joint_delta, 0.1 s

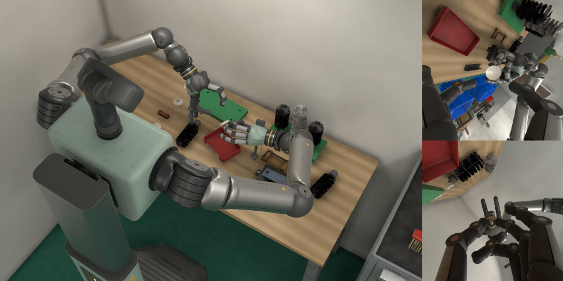R joints 46 46 -63 79 -55 58 -42, 494 -92 173, -20 98 -6, -87 -14 48, 11, tips 0 -17 146, 23 31 146, 0 11 145, -23 -22 97. L joints 61 33 -58 96 -70 12 -105, 511 -27 215, -13 -76 -64, 39 -63 67, 55, tips 0 37 135, 23 -103 129, 0 -36 136, -23 -103 129. Torso joints 782. Base. Camera -481 -709 1696, 48 34 -81, 55 -83 -3

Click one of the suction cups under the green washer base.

R530484475496504490459489t500507498i500500500m500492497r500500501 L498484490489504490500501t500500500i500500500m500500500r500500500 T501 B500500500
